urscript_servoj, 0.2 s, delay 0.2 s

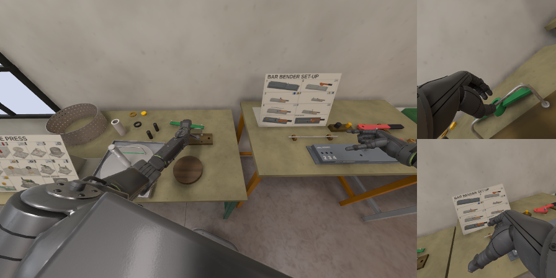R joints 23 53 -6 93 83 -56 34, 580 -327 378, 17 77 -62, 97 -22 0, 56, tips 13 -7 104, 13 86 105, 6 37 62, -9 34 55, -18 33 50. L joints 26 20 -19 52 -47 -23 81, 663 367 99, 49 20 -85, -79 -32 -53, 17, tips 12 -25 105, 20 -54 106, 5 -54 105, -8 -34 56, -18 -33 50. Torso joints 896. Base. Head 21 52. Camera 124 26 759, 58 22 -78, 36 -93 0
servoj([0.4036, 0.9225, -0.1013, 1.6216, 1.4559, -0.9823, 0.5868]) # right
rq_move(79) # right
set_thumb([0.013, -0.007, 0.104]) # right
set_index([0.013, 0.086, 0.105]) # right
set_middle([0.006, 0.037, 0.062]) # right
set_ring([-0.009, 0.034, 0.055]) # right
set_little([-0.018, 0.033, 0.050]) # right
servoj([0.4482, 0.3529, -0.3279, 0.9047, -0.8193, -0.3928, 1.4224]) # left
rq_move(202) # left
set_thumb([0.012, -0.025, 0.105]) # left
set_index([0.020, -0.054, 0.106]) # left
set_middle([0.005, -0.054, 0.105]) # left
set_ring([-0.008, -0.034, 0.056]) # left
set_little([-0.018, -0.033, 0.050]) # left
set_torso([0.896])
set_base([0.000, 0.000, 0.0000])
set_head([0.3666, 0.8991])

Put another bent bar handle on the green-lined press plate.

rq_move(80) # right
set_thumb([0.013, -0.007, 0.105]) # right
set_index([0.013, 0.085, 0.105]) # right
servoj([0.4677, 0.3161, -0.2939, 0.8159, -0.9686, -0.3467, 1.5305]) # left
rq_move(232) # left
set_thumb([0.013, -0.026, 0.105]) # left
set_index([0.020, -0.044, 0.106]) # left
set_middle([0.005, -0.046, 0.105]) # left
set_base([0.000, 0.000, 0.0003])
set_head([0.3648, 0.8991])
